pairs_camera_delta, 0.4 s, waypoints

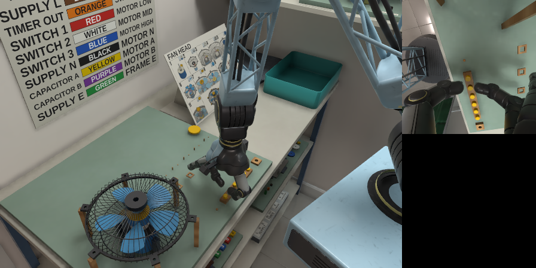R 72 160 918, -2 78 63, -64 -49 59, 20, tips 0 -23 158, 30 125 157, 0 20 160, -30 125 157. Base. Camera 763, 2 -78 -63

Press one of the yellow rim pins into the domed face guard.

position x=-1 y=+13 z=+10 rotation rx=+0.0 ry=+0.0 rz=+0.1 grip=-1 thumb thumb_x=+0 thumb_y=+0 thumb_z=+0 index index_x=+0 index_y=+0 index_z=+0 middle middle_x=+0 middle_y=+0 middle_z=+0 ring ring_x=+0 ring_y=-1 ring_z=+0 | base forward=+0 left=+0 turn_left=+0.0
